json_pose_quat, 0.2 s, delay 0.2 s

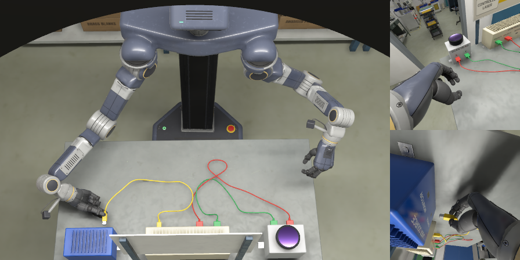R 561 -354 49, 39 91 -17, -22 -9 -97, 8, tips 15 33 124, 24 56 125, 6 56 126, -10 43 56, -22 42 51. L 399 399 149, 0 -37 -93, -100 0 0, 21, tips 15 -29 124, 24 -65 125, 6 -65 125, -10 -40 66, -22 -39 60. Base. Camera 1004 -3 1866, -40 0 -92, -1 100 0
{"right": {"position": [0.561, -0.354, 0.049], "rotation": [0.640, -0.733, 0.217, -0.075], "gripper": 0.008, "thumb": [0.015, 0.033, 0.124], "index": [0.024, 0.056, 0.125], "middle": [0.006, 0.056, 0.126], "ring": [-0.010, 0.043, 0.056], "little": [-0.022, 0.042, 0.051]}, "left": {"position": [0.399, 0.399, 0.149], "rotation": [0.135, 0.695, -0.694, 0.133], "gripper": 0.021, "thumb": [0.015, -0.029, 0.124], "index": [0.024, -0.065, 0.125], "middle": [0.006, -0.065, 0.125], "ring": [-0.010, -0.040, 0.066], "little": [-0.022, -0.039, 0.060]}, "base": [0.000, 0.000, 0.000]}

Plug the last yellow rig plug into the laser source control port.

{"right": {"position": [0.574, -0.354, 0.049], "rotation": [0.642, -0.732, 0.210, -0.083], "gripper": 0.000, "thumb": [0.016, 0.045, 0.121], "index": [0.023, 0.050, 0.123], "middle": [0.006, 0.052, 0.124]}, "left": {"thumb": [0.015, -0.029, 0.125], "little": [-0.021, -0.039, 0.059]}}
